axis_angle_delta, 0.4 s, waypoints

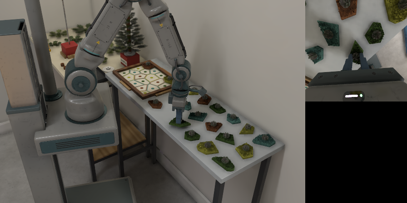R 428 -57 817, 0 0 -100, -40 -92 0, 21. Camera 96 -1091 1621, 17 81 -55, 98 -21 -1

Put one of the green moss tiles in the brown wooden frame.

position: -1.6 4.8 4.2; rotation: -0.07 0.00 1.00 4.9; gripper: 1.8
